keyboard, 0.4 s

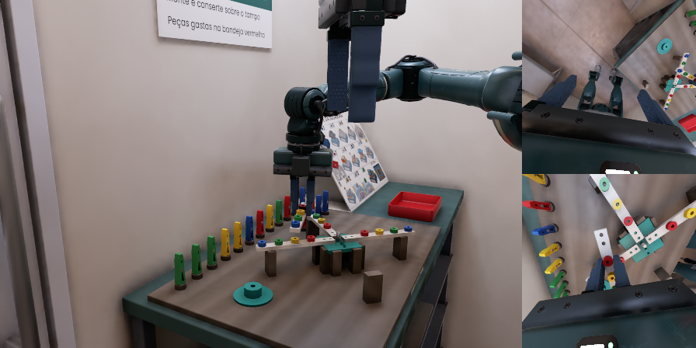R 81 258 789, -1 100 1, 97 1 -22, 17. L 82 25 398, 0 100 0, 1 0 100, 110. Base. Camera 387, 0 23 97, 100 1 0

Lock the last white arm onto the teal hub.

R> d67 f17 s61 q20 l1 x17
